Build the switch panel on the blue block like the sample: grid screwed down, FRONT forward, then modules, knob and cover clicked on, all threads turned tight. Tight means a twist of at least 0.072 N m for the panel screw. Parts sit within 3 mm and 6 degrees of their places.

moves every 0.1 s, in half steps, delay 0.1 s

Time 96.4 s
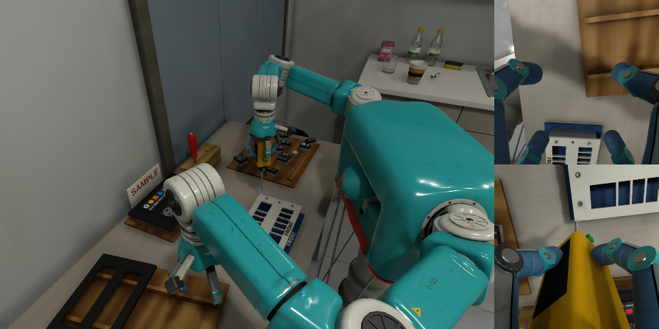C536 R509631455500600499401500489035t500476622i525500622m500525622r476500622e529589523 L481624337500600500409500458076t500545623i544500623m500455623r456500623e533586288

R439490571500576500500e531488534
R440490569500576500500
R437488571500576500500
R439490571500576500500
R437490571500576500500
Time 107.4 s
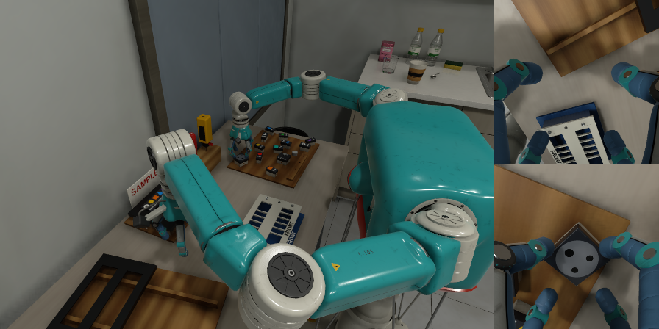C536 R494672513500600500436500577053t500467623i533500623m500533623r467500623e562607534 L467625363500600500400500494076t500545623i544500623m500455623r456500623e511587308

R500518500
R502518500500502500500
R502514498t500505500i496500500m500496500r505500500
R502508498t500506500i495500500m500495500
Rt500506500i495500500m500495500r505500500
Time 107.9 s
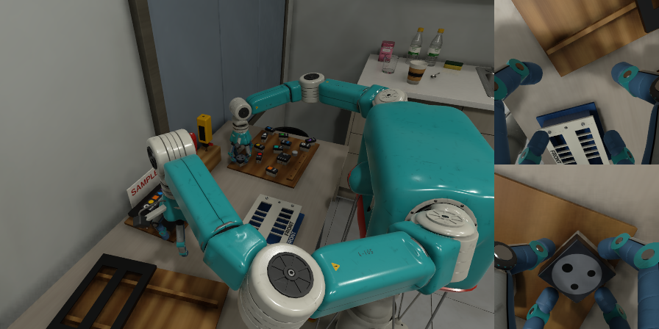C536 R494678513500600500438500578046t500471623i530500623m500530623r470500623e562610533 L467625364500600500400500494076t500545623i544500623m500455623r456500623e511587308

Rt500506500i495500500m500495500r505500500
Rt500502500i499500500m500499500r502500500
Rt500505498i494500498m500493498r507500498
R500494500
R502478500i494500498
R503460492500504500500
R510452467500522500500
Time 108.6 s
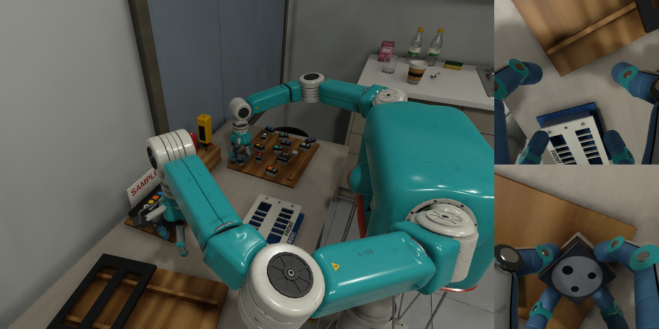C536 R494675513500600500438500578041t500473623i528500623m500528623r472500623e562608533 L467625364500600500400500494076t500545623i544500623m500455623r456500623e511587308

R516454440500542500500
R522466417500558500500
R527480403500568500500
R528488397502574500500e475494478
R526488397502574500500
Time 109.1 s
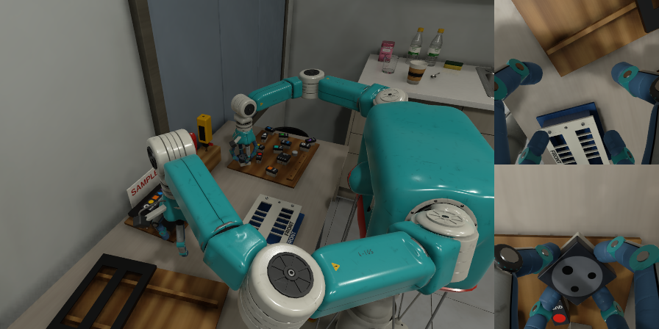C536 R499667493500600500480500598041t500473623i528500623m500528623r472500623e559605530 L467625364500600500400500494076t500545623i544500623m500455623r456500623e511587308

R526490397500574500500
R528490395500574500500
R528488397500574500500
R526488395500574502500
R526488397500574502500
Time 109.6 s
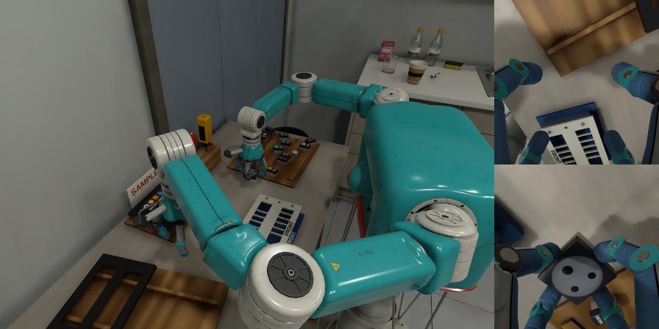C536 R505665465500600500545500589041t500473623i528500623m500528623r472500623e549606519 L467625364500600500400500494076t500545623i544500623m500455623r456500623e511587308

R526490397500574502500
R526488395500574502500 L502496500
R528490397500574500500
R528490397500574500500
R526490395500576502500
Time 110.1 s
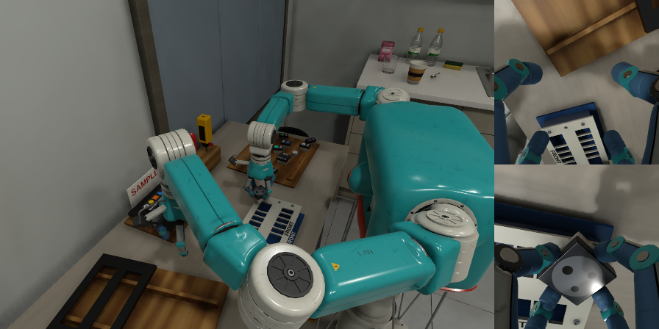C536 R511662438500600500591500542041t500473623i528500623m500528623r472500623e539607500 L467625364500600500400500494076t500545623i544500623m500455623r456500623e511587308

R526488397500574502500
R525488399498572502500
R525490403498570502500
R523492411500566502500
R517496434500548502500
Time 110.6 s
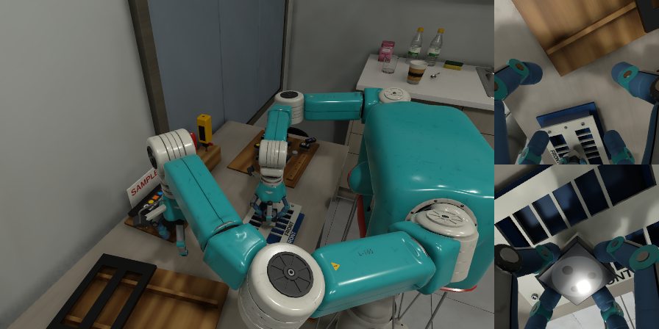C536 R517660410500600500597500477041t500473623i528500623m500528623r472500623e534607477 L467625364500600500400500494076t500545623i544500623m500455623r456500623e511587308

R511500459500530500500
R505504483500514500500
R503504494
R502506500
R502506500
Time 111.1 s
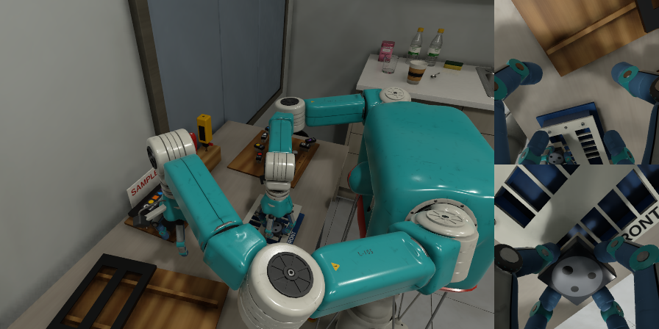C536 R519661402500600500591500459041t500473623i528500623m500528623r472500623e534608472 L467625364500600500400500494076t500545623i544500623m500455623r456500623e511587308

R502502500
hold
hold
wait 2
R502498500
hold
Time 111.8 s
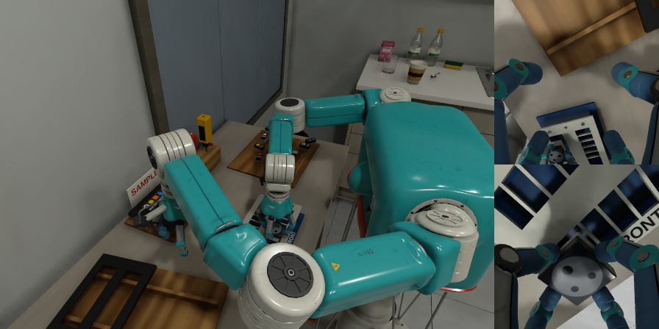C536 R519662403500600500591500459041t500473623i528500623m500528623r472500623e534608472 L467625364500600500400500494076t500545623i544500623m500455623r456500623e511587308

hold
hold
R500504498
R498510498500502500500
R500516498
R500518498
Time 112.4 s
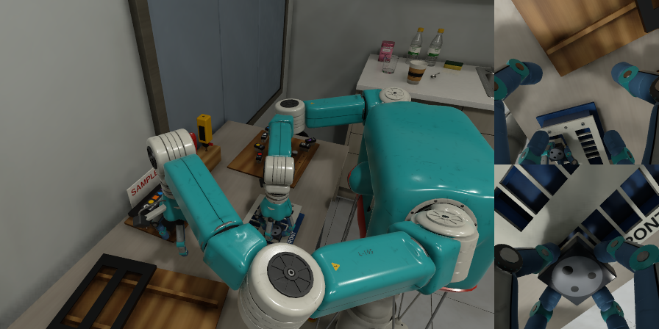C536 R519664402500600500591500458041t500473623i528500623m500528623r472500623e534609472 L467625364500600500400500494076t500545623i544500623m500455623r456500623e511587308

R502516500
R502512500
R502506500
hold
Rt500504499i494501499r506501498
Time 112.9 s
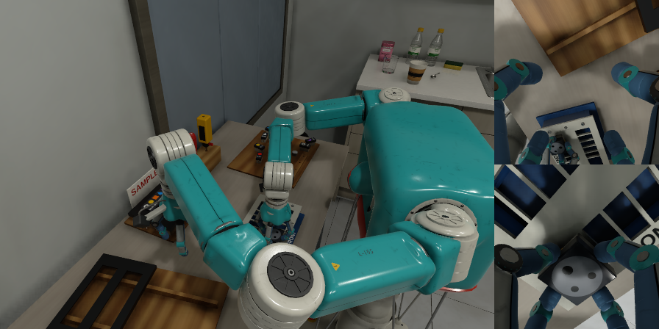C536 R519668402500600500591500458041t500473623i528500623m500528623r472500623e534611472 L467625364500600500400500494076t500545623i544500623m500455623r456500623e511587308

Ri494501499r506501498
Rt500507498i490501497m500489496r511501496
R502500498t500517492i476501488m500475488r524501488
R502502498i476501488r524501488
R502502500t500505499i492500498m500492498r508500498
Rt500498501i502500501m500502501r498500501
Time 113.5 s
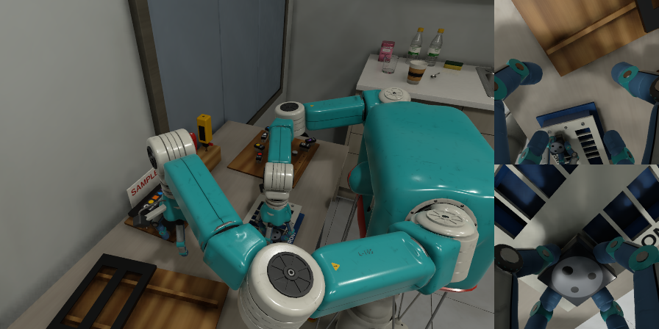C536 R519669402500600500591500458039t500474623i527500623m500527622r473500622e535612472 L467625364500600500400500494076t500545623i544500623m500455623r456500623e511587308

Rt500497501i503500501m500503501r497500501
Rt500496500i504500500m500504500r496500500
Rm500503500
Rm500502500
hold
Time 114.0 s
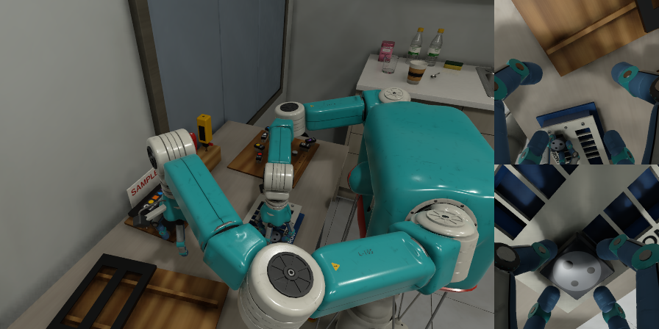C536 R519669402500600500591500458048t500470624i531500624m500531623r469500623e535612472 L467625364500600500400500494076t500545623i544500623m500455623r456500623e511587308

R500496500
R500486498
R502478498
R504474499i499500500
R504476499
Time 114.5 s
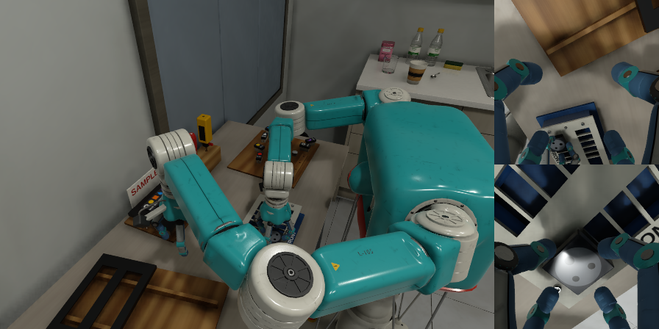C536 R519666402500600500591500458049t500469624i532500623m500532623r468500623e534610472 L467625364500600500400500494076t500545623i544500623m500455623r456500623e511587308

R502484500
hold
hold
Rt500506500i495500500m500495500r504500500
Rt500513500i487500500m500487500r512500500
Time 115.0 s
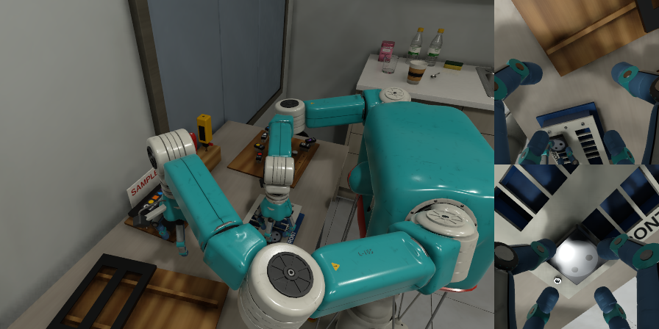C536 R519664402500600500591500458049t500469624i531500623m500532623r468500623e534609472 L467625364500600500400500494076t500545623i544500623m500455623r456500623e511587308

Rt500513500i487500500m500487500r512500500
Rt500507499i494500499m500494499
Rt500503499i495500499m500495499r506500499
Rt500505498i494500498m500494498r505500498
R502498498t500501500i498500500m500497500r502500500
